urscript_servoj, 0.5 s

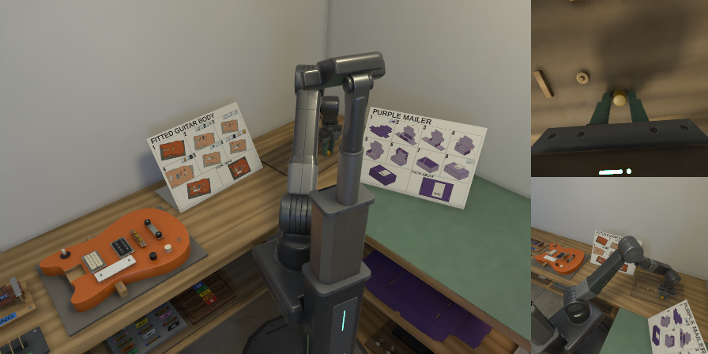R joints 34 53 68 0 60 -48, 521 -385 885, -1 0 -100, 25 -97 0, 29. Torso joints 453. Base. Camera -783 451 1869, 75 -31 -59, -40 -91 -4
servoj([0.5867, 0.9163, 1.1840, -0.0021, 1.0449, -0.8359])
rq_move(188)
set_torso([0.453])
set_base([0.000, 0.000, 0.0000])

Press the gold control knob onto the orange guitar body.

servoj([0.5865, 0.9016, 1.1808, -0.0020, 1.0626, -0.8357])
rq_move(255)
